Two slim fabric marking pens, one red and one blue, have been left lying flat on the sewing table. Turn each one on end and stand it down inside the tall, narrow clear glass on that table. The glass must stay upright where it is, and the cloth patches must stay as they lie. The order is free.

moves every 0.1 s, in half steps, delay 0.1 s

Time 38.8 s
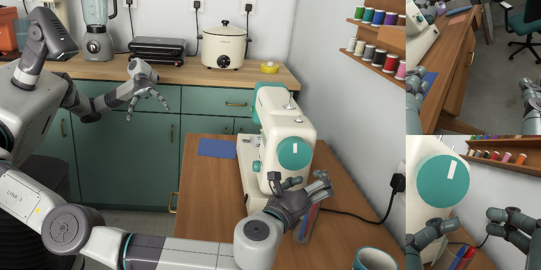C526 R565599409563487577562448441036t500473629i512526630m488526631e438624385 L455621543527545415407534489126t500575645i512426647m488426647e373655621

R436460428473500501500 L498498499
R435474426471500501500
R437482432473500501500
R450490449480500501500
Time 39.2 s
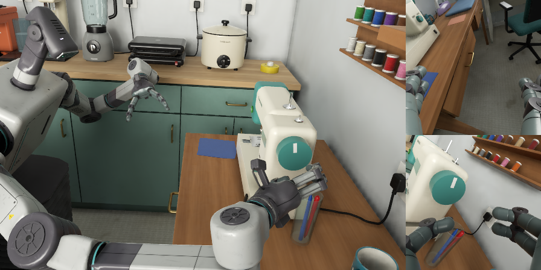C526 R554591394563502577561438451047t500467629i512532630m488531631e429619371 L455621543527545415407534489126t500575645i512426647m488426647e373655620

R467494467488500501500
R484498488494498500500
hold
hold
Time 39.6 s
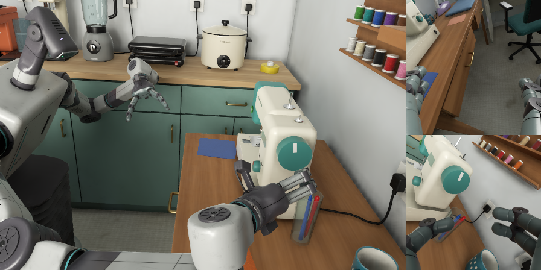C526 R547590386563510577562434458048t500467629i512532630m488532631e424617365 L455621542527545415407534489126t500575645i512426647m488426647e373655621

hold
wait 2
R498496501
hold
R498496501
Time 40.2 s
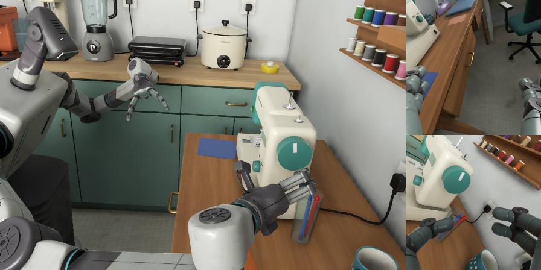C526 R547590386563510577562433458048t500467629i512532630m488532631e424617365 L455621542527545415407534489126t500575645i512426647m488426647e373655621

hold
hold
hold
hold
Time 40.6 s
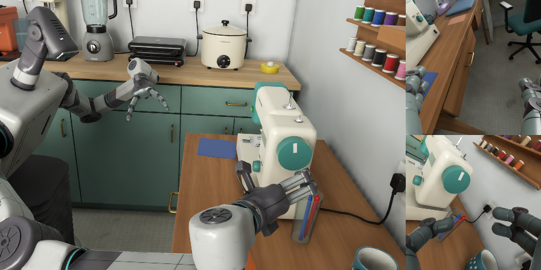C526 R547590386563510577562434458048t500467629i512532630m488532631e424617365 L455621543527545415407534489126t500575645i512426647m488426647e373655621

hold
hold
hold
